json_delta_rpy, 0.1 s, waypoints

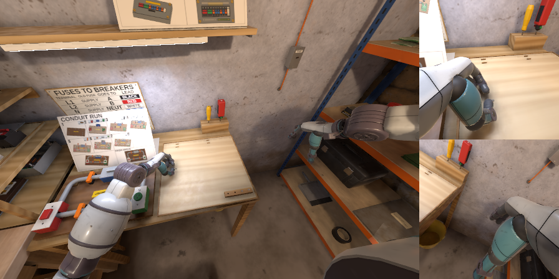R 501 -477 1061, 0 0 -100, 100 1 0, 119, tips 21 -14 152, 30 130 154, 6 130 155. L 591 125 879, 5 -55 -83, -100 -9 0, 6, tips 24 -40 133, 26 -77 135, 9 -54 93. Base. Head -8 45. Camera 137 -11 1530, 70 -10 -71, -14 -99 0

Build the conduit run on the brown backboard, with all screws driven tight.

{"right": {"position": {"x": -0.4, "y": -0.1, "z": -0.1}, "rotation": {"roll": -0.1, "pitch": 0.2, "yaw": 0.0}, "thumb": {"thumb_x": -0.1, "thumb_y": 0.1, "thumb_z": 0.0}, "index": {"index_x": 0.0, "index_y": -0.1, "index_z": 0.0}, "middle": {"middle_x": -0.1, "middle_y": -0.1, "middle_z": 0.0}}, "left": {"position": {"x": -0.1, "y": 0.0, "z": -12.0}, "rotation": {"roll": -0.1, "pitch": -0.1, "yaw": -0.8}, "thumb": {"thumb_x": 0.1, "thumb_y": -0.6, "thumb_z": 0.1}, "index": {"index_x": 0.8, "index_y": -0.8, "index_z": -0.8}, "middle": {"middle_x": 0.0, "middle_y": -0.1, "middle_z": 0.2}}, "base": {"forward": -0.6, "left": -0.2, "turn_left": 0.0}}
